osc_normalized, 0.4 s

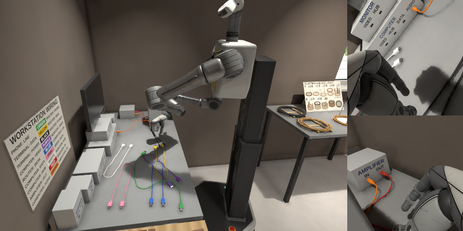R 553 -459 69, 49 45 -74, 67 -74 0, 14, tips 15 30 134, 16 72 135, 7 47 80, -11 43 71. L 475 -43 72, -6 25 -97, -97 -23 0, 9, tips 16 -34 135, 17 -72 137, 7 -47 81, -11 -43 71. Base. Camera 225 1138 776, 11 -90 -42, -99 -12 1

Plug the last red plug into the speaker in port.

[-0.010, 0.005, -0.220, -0.038, 0.043, -0.064, 0.75, 0.000, 0.000, 0.000, 0.000, 0.000, 0.000, 0.000, 0.000, 0.000, 0.000, 0.000, 0.000, 0.000, 0.000, 0.000, 0.000, 0.000, 0.000, 0.83, 0.000, 0.000, 0.000, 0.000, 0.000, 0.000, 0.000, 0.000, 0.000, 0.000, 0.000, 0.000, 0.000, 0.000, 0.000]
